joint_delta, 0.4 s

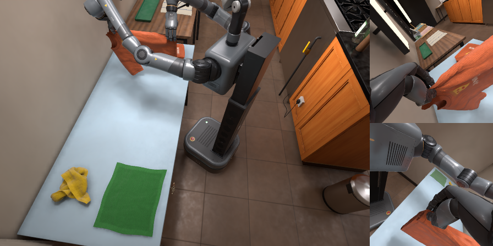R joints 75 42 -35 112 118 -91 -29, 406 37 1135, 0 0 -100, -50 86 0, 0, tips 17 43 121, 25 58 124, 6 59 124, -13 54 121. L joints 82 41 -29 48 84 -92 -38, 725 223 1139, 0 0 -100, -50 86 0, 1, tips 18 -42 121, 25 -60 124, 6 -60 124, -13 -54 121. Torso joints 615. Base. Camera -284 856 1841, 31 -44 -84, -79 -61 2

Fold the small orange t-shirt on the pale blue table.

R487487479521473524508500t503519491i499485494m500493497r500500500 L449525515559506505508499t502481492i499515494m500508497r500500500 B500500500
